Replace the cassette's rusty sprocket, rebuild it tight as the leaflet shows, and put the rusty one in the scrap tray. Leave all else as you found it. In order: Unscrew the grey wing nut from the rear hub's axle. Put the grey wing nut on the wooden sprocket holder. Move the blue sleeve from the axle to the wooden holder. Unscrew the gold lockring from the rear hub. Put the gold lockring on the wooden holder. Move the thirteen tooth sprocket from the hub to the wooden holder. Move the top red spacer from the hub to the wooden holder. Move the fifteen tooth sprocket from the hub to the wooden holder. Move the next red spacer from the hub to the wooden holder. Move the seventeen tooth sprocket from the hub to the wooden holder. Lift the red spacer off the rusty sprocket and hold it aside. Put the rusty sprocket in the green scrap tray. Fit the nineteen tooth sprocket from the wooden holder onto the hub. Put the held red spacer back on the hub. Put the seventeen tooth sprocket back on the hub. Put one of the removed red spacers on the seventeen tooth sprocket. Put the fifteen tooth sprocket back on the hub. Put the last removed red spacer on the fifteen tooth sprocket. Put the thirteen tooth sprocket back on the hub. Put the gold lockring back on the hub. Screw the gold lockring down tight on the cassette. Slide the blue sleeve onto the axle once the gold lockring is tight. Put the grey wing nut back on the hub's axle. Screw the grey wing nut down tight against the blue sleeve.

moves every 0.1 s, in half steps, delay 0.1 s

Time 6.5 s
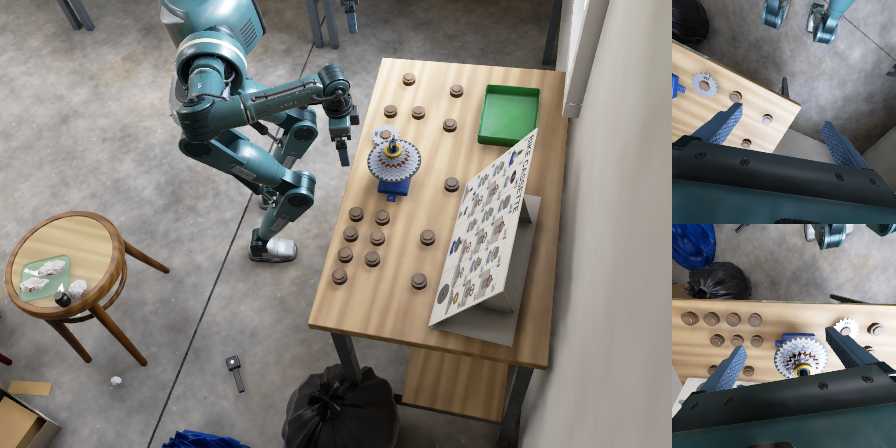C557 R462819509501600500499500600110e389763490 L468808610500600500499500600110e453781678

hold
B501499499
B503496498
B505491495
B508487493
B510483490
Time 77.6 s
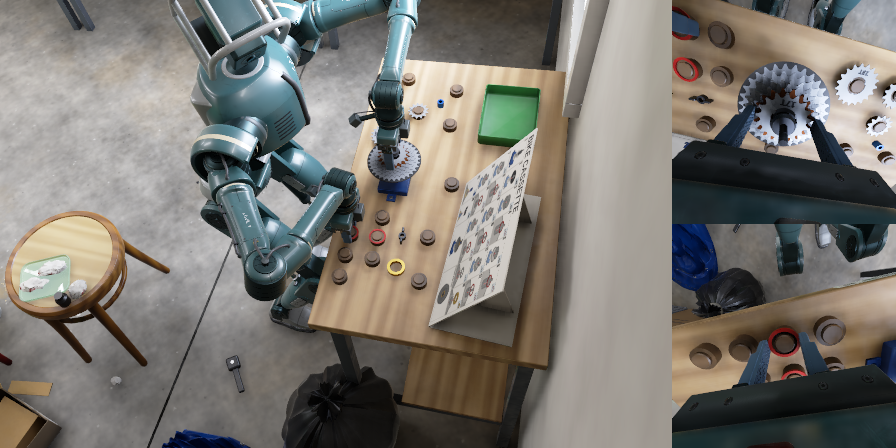C557 R460862472500600500524500597041e423793408 L489840515500600500525500597079e502774588

hold
R500500500500500500515 L500500500500500500486
R500500500500500500510
hold
hold
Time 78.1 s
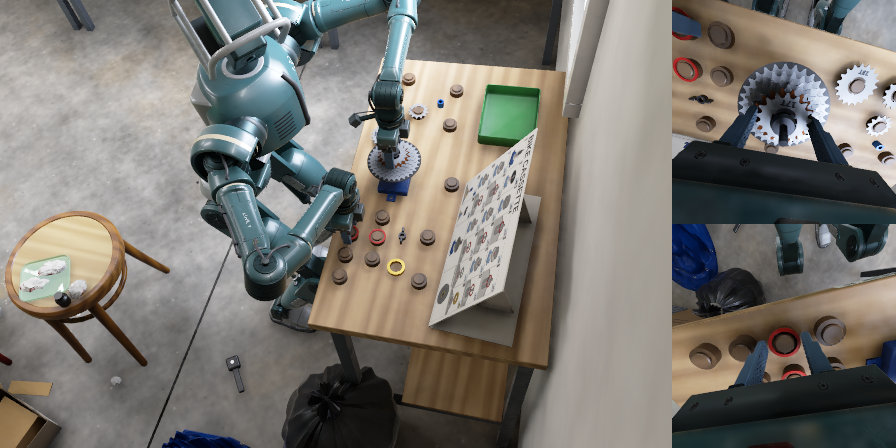C557 R460862472500600500524500597052e423793408 L489840515500600500525500597071e502774588

R502498501 L500498500
R503480502e503484502 L500482500
R507458508 L500462500500500500490
R517438524 L500446500
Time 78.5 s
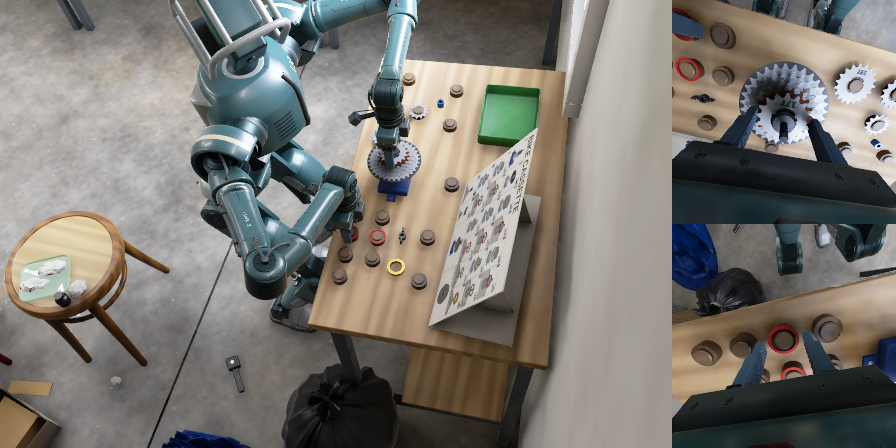C557 R460859472500600500524500597051e423792408 L489838515500600500525500597071e502774588

R530428542 L503436502e489466507
R539428554 L512436514e488466518
R544430560 L523446526
R547434563 L540472542
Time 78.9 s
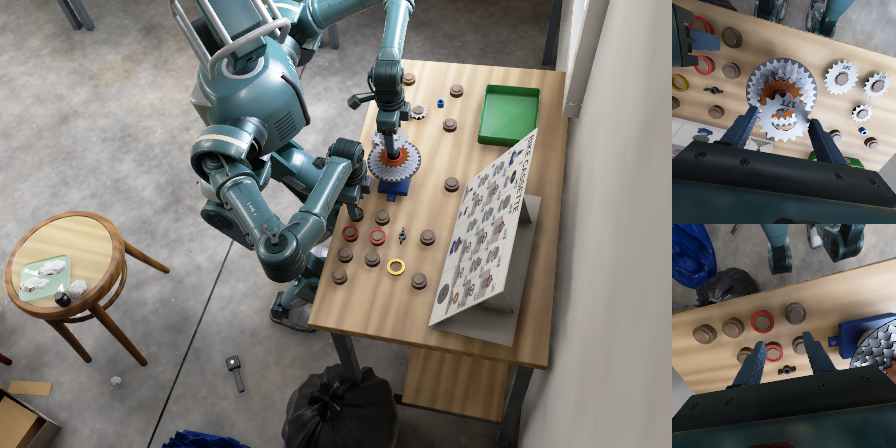C557 R467844482500600500524500597051e433784413 L491825517500600500525500597070e500767591

R549438564 L556498558
R551442568e560460560 L565526569
R551446571e556460568 L567544571
R551452571e552468569 L565556569
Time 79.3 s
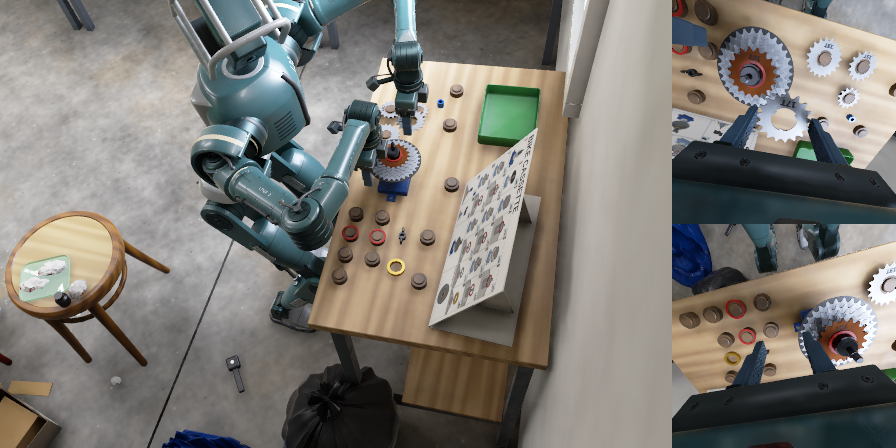C557 R478830497500600500524500597051e447776426 L503826529500600500525500597070e499769603

R551460568e548478569 L565560567
R545474559e540484562 L561564564
R535490549 L558570562
R522512533 L556572558
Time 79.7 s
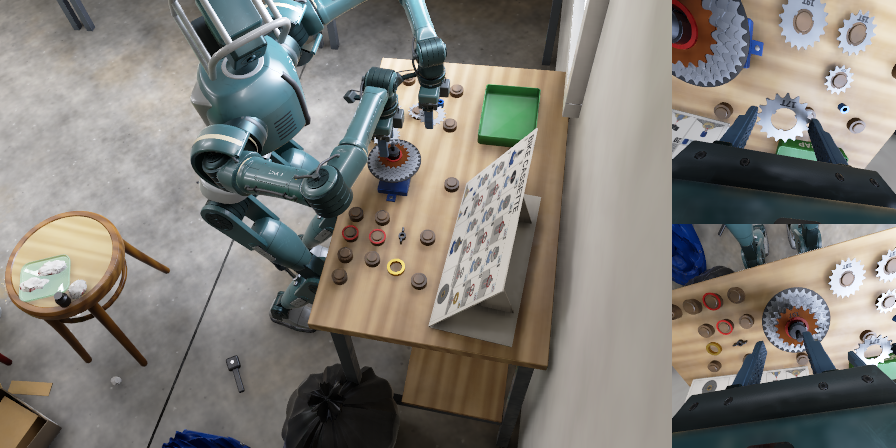C557 R488823511500600500524500597051e458770441 L517840544500600500525500597070e499778615

R512532517 L553572555
R506550505 L544568545
R502558501 L532560533
R500548500 L518546519
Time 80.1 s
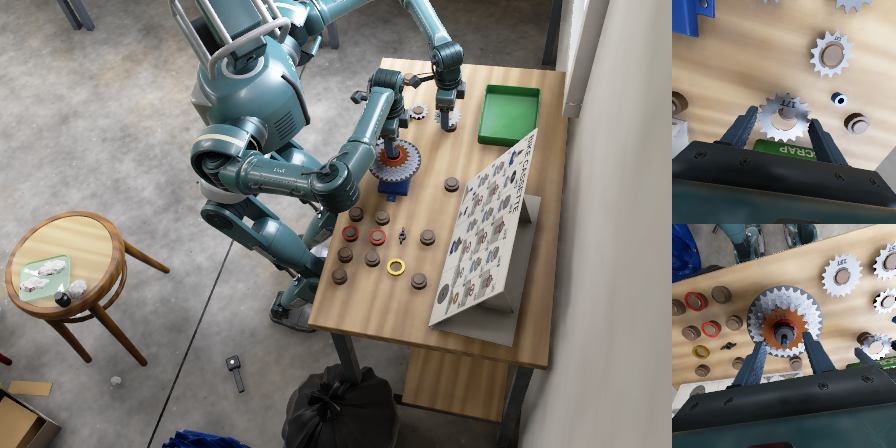C557 R490831514500600500524500597051e461773445 L528855555500600500525500597070e498787622

R498532499 L508532506
R498516499 L502516501e502498494
Le501492496
hold
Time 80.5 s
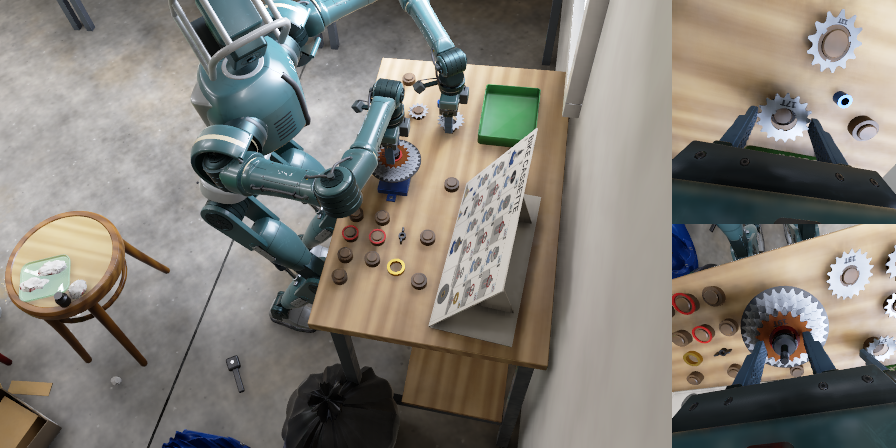C557 R490837514500600500524500597051e462777445 L529861556500600500525500597070e498789623

hold
hold
R500506500 L498506499
R502512501 L495514496
R502512501 L497516498
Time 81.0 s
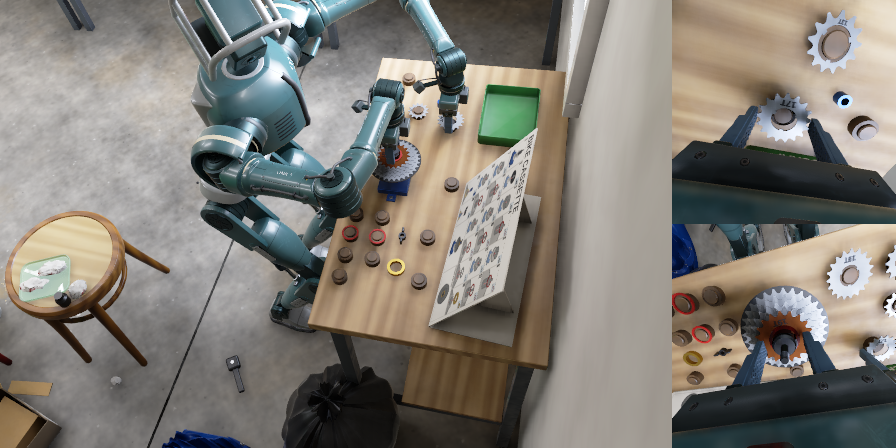C557 R490837514500600500524500597051e462778445 L529861556500600500525500597070e498789623

R500508500 L498512499
hold
R500502500500500500484 L500502500500500500514
L500502500500500500508
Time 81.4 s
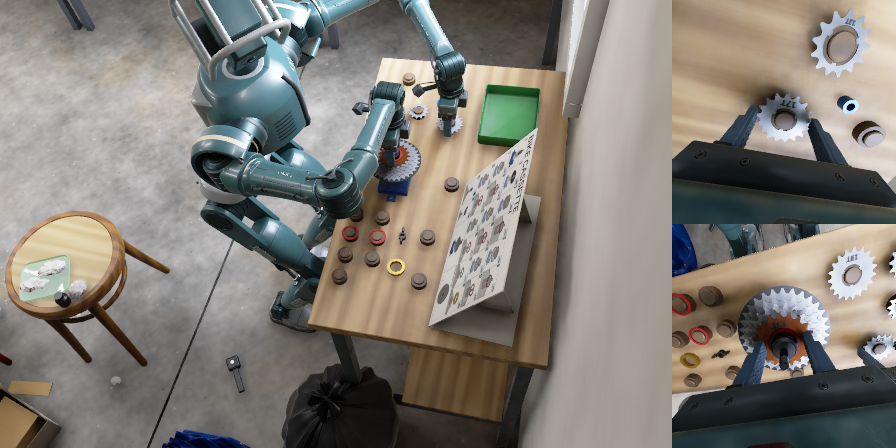C557 R491839514500600500524500597051e463779445 L529864556500600500525500597070e498790622

hold
hold
R500498500 L500494500
R500482500e498482503 L497472498
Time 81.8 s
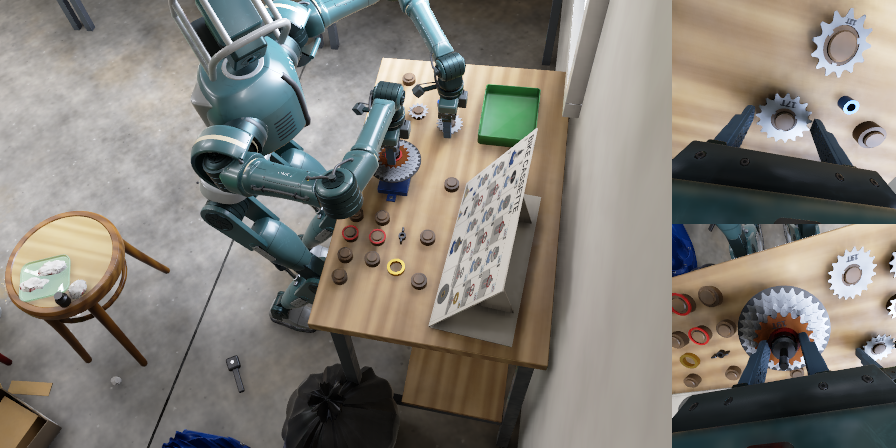C557 R491839514500600500524500597041e463779445 L529864556500600500525500597078e498790622

R500462500500500500490 L491444493
R500446500 L476420476
R498434496 L461408459500500500508
R492424481 L448408443
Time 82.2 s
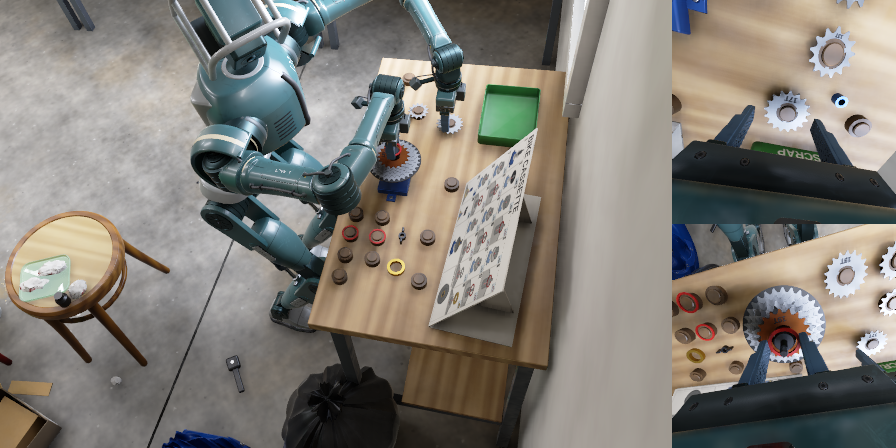C557 R491832514500600500524500597041e462774445 L526853553500600500525500597078e498785622

R486424463 L440416437
R477442439 L435424433
R469464417 L432430428
R463486405e436504423 L430438424e504454437
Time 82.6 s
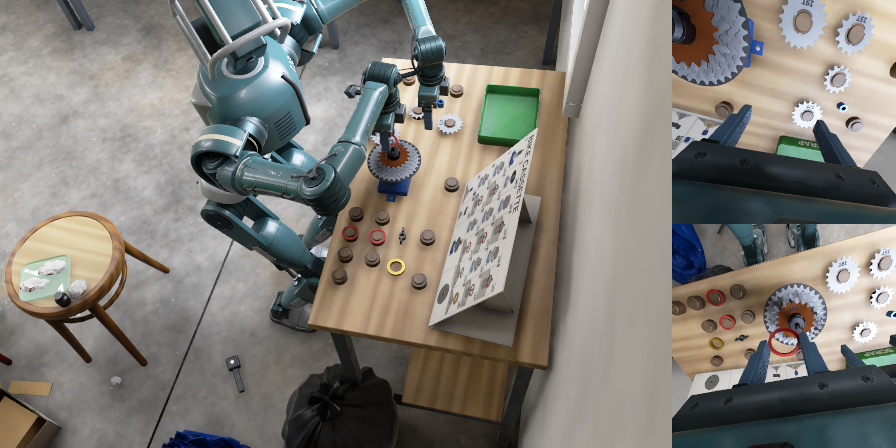C557 R487816504500600500524500597041e452769434 L512833539500600500525500597086e499774611

R463504399e430514421 L427446422e500454429
R463518399e426524426 L426460423
R462526403 L430478427
R467528415 L446506442
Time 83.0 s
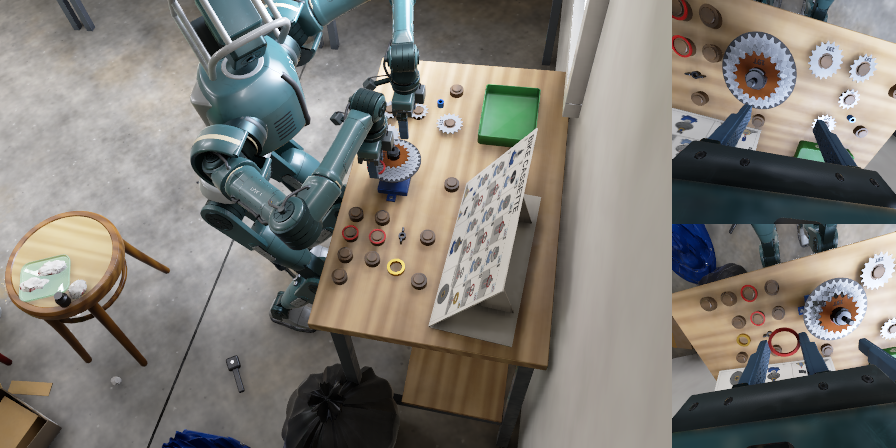C557 R479817485500600500524500597041e440772421 L498823524501600500525499597086e499767599

R473526430 L464534461
R482520452 L484560482
R488514470 L495574493
R496508486 L500564500
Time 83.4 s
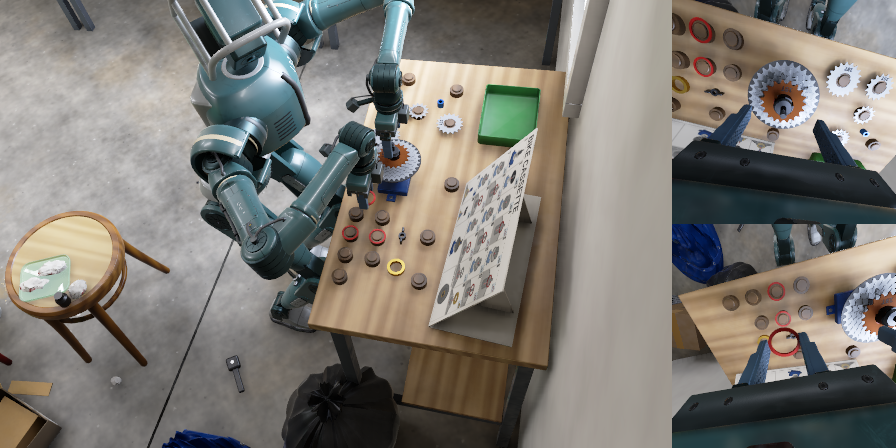C557 R473822469500600500524500597041e426778412 L489829515500600500525499597086e500769589

R498502496 L500544500
L502520501
L500506500
R500500500
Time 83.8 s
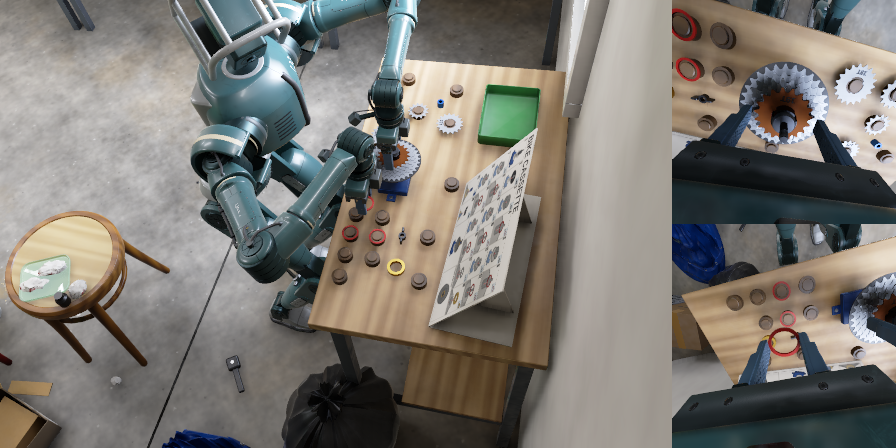C557 R472823467500600500524500597041e425779411 L489839515500600500525500597086e502774588

L500500500
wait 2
L500506500
L500510500e500498497
L500512500
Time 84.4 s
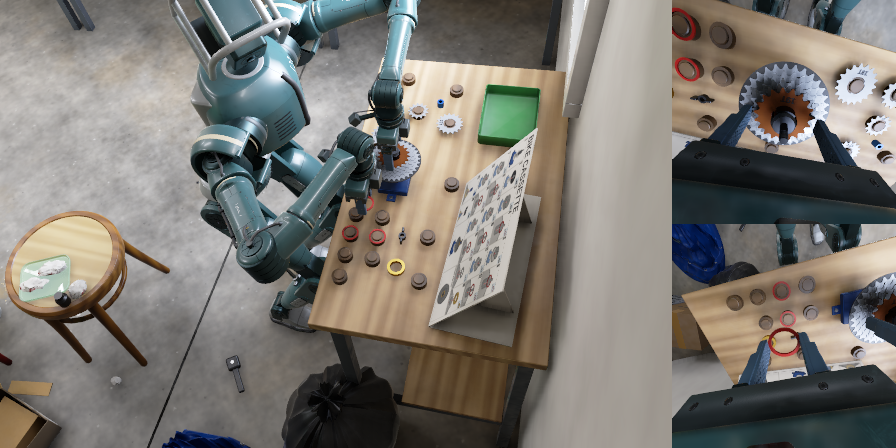C557 R472823467500600500524500597041e425779411 L489840515500600500525500597086e502774588

L500508500
L500506500
L500502500500500500486
hold
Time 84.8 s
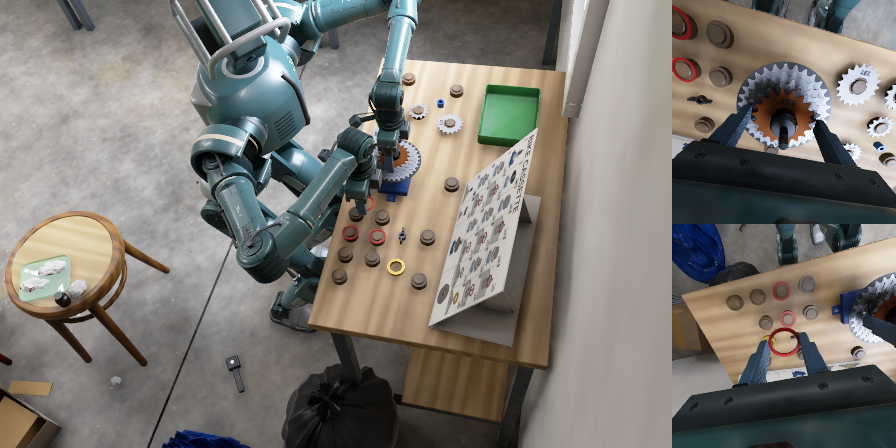C557 R472823467500600500524500597041e425779411 L489842515500600500525500597085e502774588

hold
hold
L500498500
L500480500
L500460500500500500490
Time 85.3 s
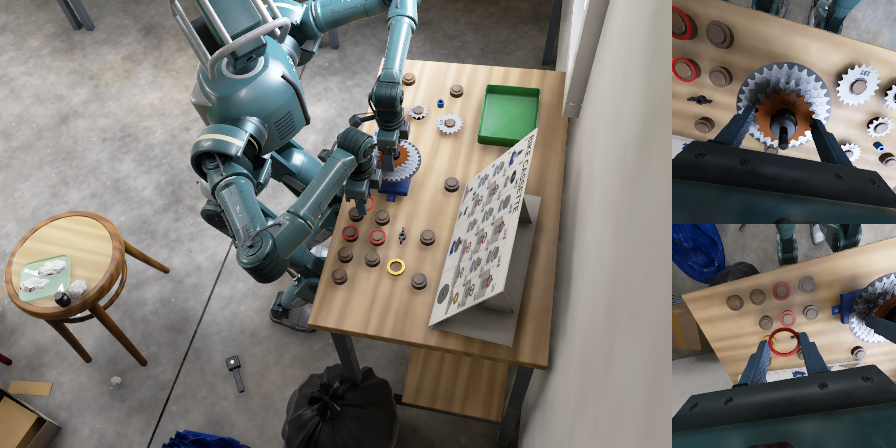C557 R472823467500600500524500597041e425779411 L489841515500600500525500597079e502774588

L500440500
L502428501
L515430510
L535442520
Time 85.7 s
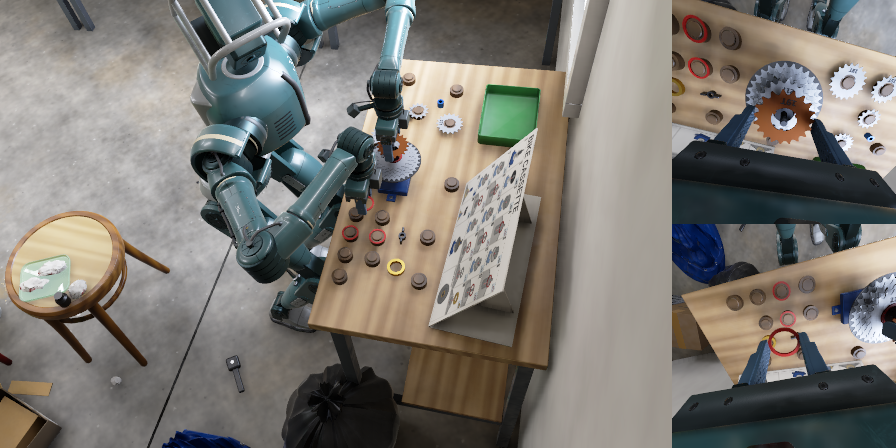C557 R472823467500600500524500597041e425779411 L490829515500600500525500597079e500769589

L565466534
L588490547e500508546
L597514554e501516547
L599526556
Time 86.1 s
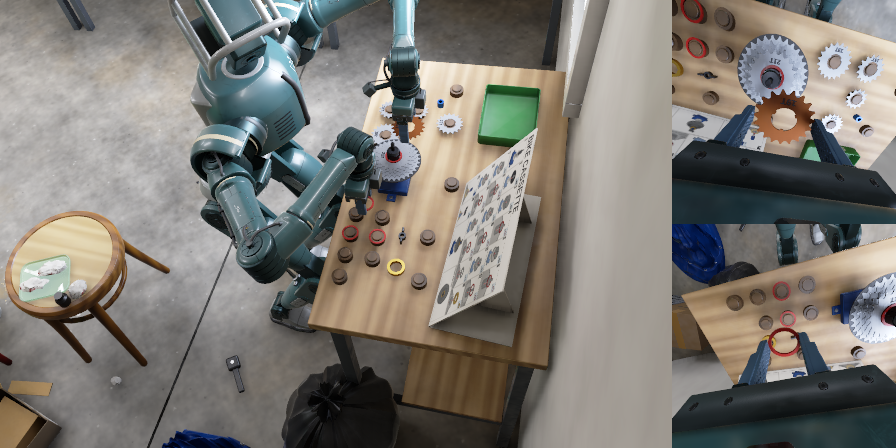C557 R472823467500600500524500597041e425779411 L503822522500600500525500597079e500768597

L599538553
L599544553
L597548551
L594548552
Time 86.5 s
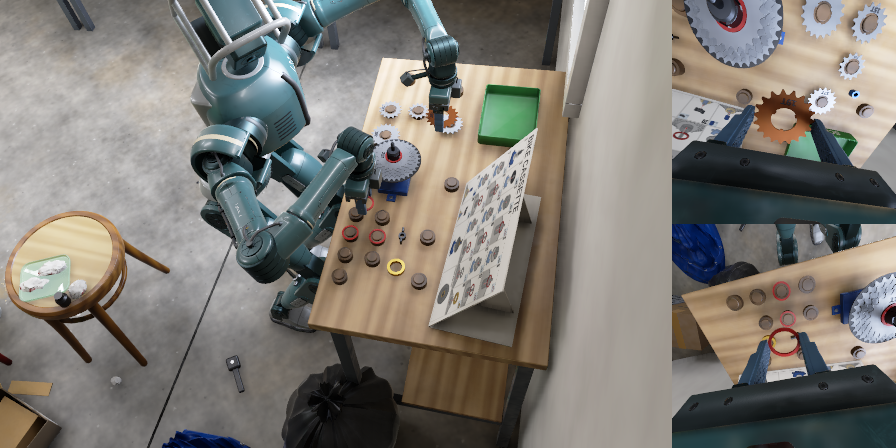C557 R472823467500600500524500597041e425779411 L524829533499600500525500597079e501775605

L593552551
L591554549
L591556549
L588554547
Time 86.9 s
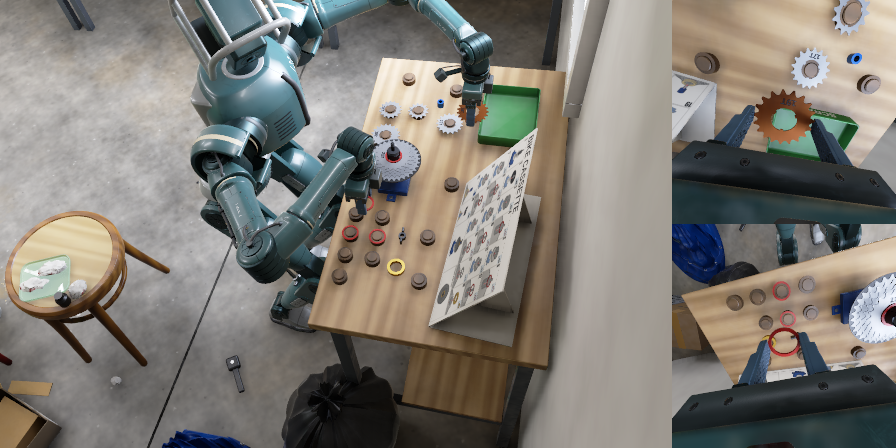C557 R472823467500600500524500597041e425779411 L545841544499600500525500597079e502783606

L582552542
L569546535
L550532524
L530520514
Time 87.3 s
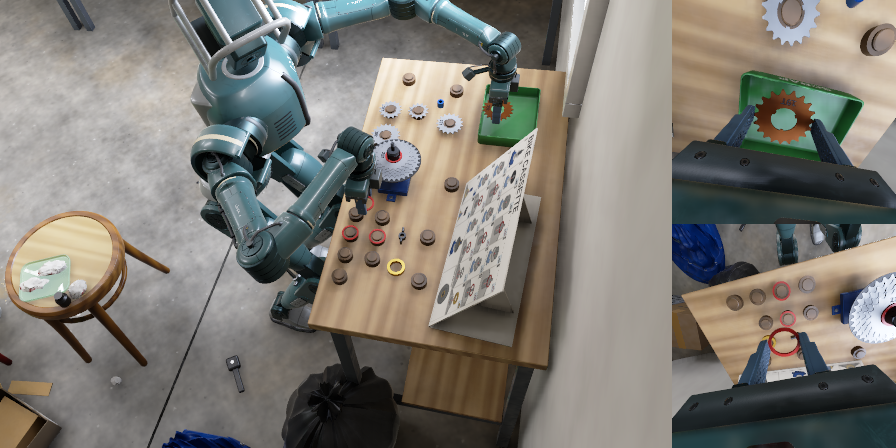C557 R472823467500600500524500597041e425779411 L562852554499600500525500597079e504790601

L515510504
hold
hold
hold
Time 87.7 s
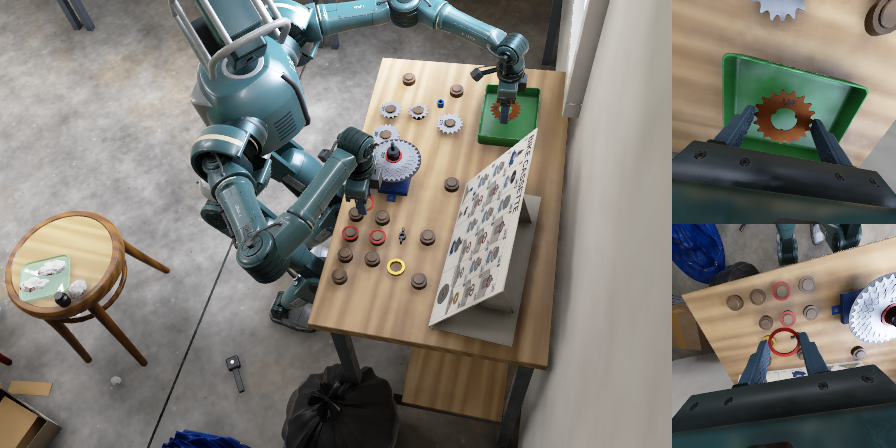C557 R472823467500600500524500597041e425779411 L566855556500600500525500597079e504792598

L500498500
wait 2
L492514497
L486530492
L488540493
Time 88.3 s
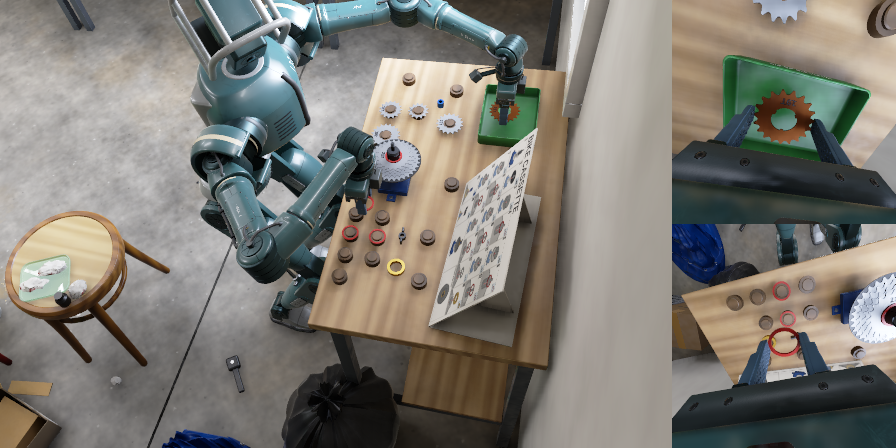C557 R472823467500600500524500597041e425779411 L565858555500600500525500597079e504794599

L492540497
L497532498
L498522499
L500514500
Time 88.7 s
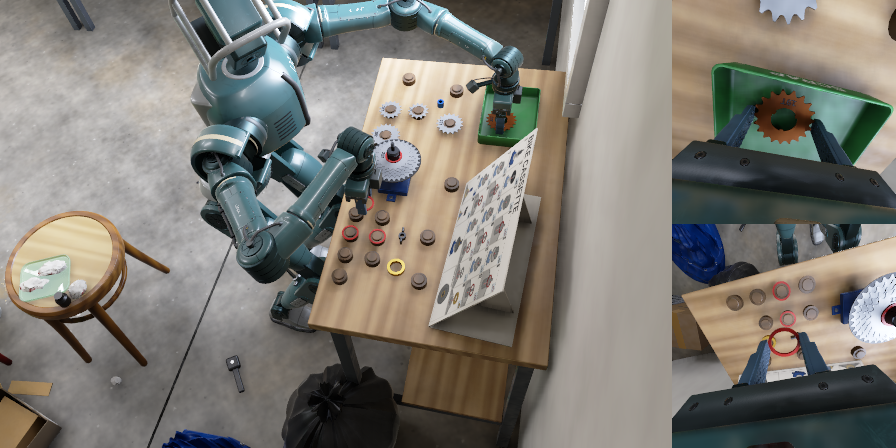C557 R472823467500600500524500597041e425779411 L564865554500600500525500597079e504796599

L500508500500500500514
L500502500500500500508
hold
hold
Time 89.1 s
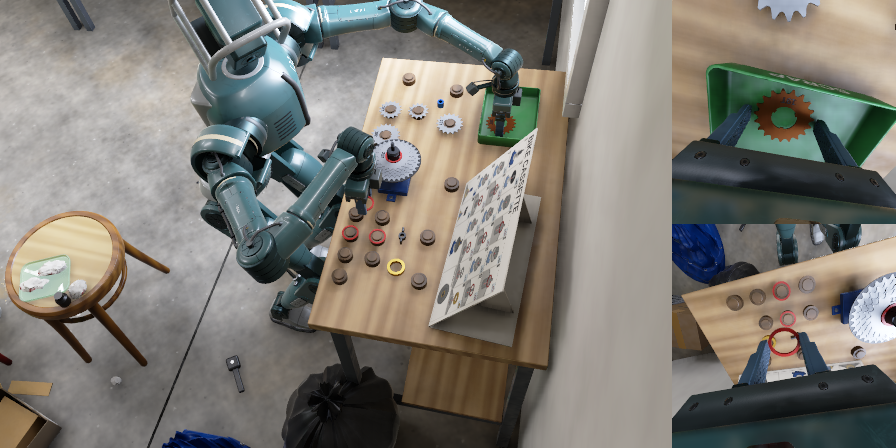C557 R472823467500600500524500597041e425779411 L564866554500600500525500597087e504797599

L500496500
L500474500
L498448499
L491424498e497456513
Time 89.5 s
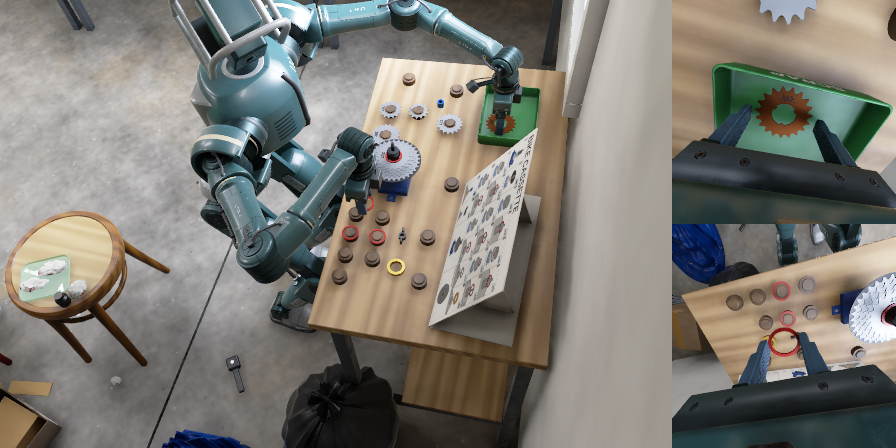C557 R473823467500600500524500597041e425779411 L564862554500600500525500597087e504796599

L478414498e494448523
L450422499500496500500e488450547
L421440496500492500500
L401460496500490503500
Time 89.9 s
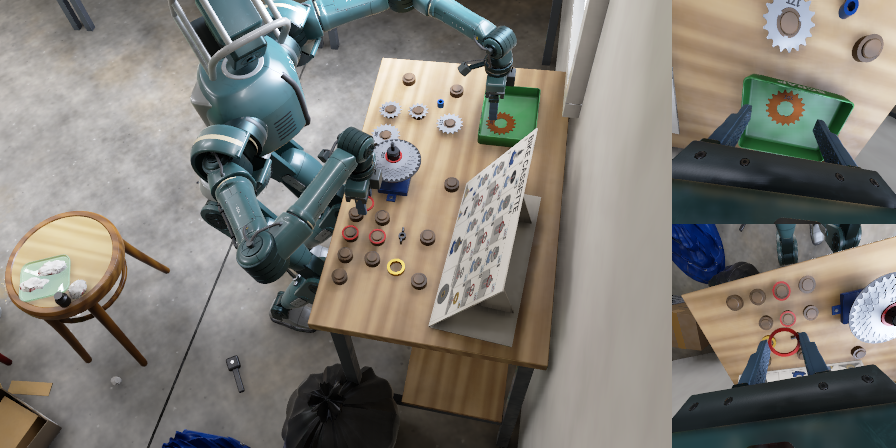C557 R472823467500600500524500597041e425779411 L556845554501600500523500597087e503786605

L393478494500490503500
L387494495499490502500
L387504495499490502500
L387512495502492501500e483494538
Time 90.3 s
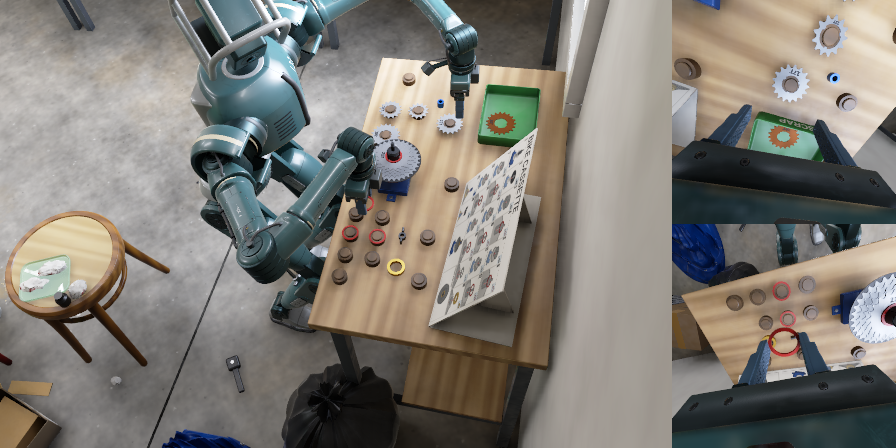C557 R472823467500600500524500597041e425779411 L532841553501600500516500599087e498781619

L387520492502492501500e487494526
L388526493500490503500e491498518
L390532494499490502500
L391538493499490502500
